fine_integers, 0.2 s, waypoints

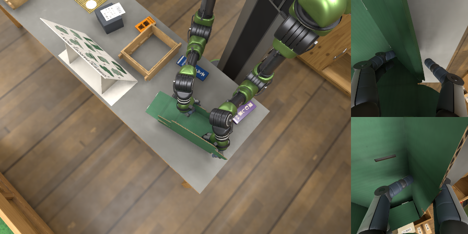R 399 167 20, -40 22 -89, -86 -42 29, 0, tips 0 1 140, 12 13 145, -12 15 147. L 450 371 42, 27 -1 -96, -5 100 -2, 63, tips 0 41 146, 12 -37 146, -12 -40 146. Base. Camera 727 406 1167, -19 -22 -96, -84 53 5
39935,16733,2043,25061,-16689,-7266,0,0,68,14037,1151,1261,14541,-1152,1544,14667,45031,37098,4190,-718,28710,-224,6272,0,4123,14563,1151,-3717,14630,-1152,-4002,14639,0,0,0

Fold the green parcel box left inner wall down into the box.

39921,16716,1989,25049,-16669,-7293,0,0,1517,13138,1151,-688,13542,-1151,-106,13967,44755,37244,4193,-1082,28676,-54,6676,0,4326,14561,1152,-4013,14679,-1152,-4222,14636,-9,-3,0
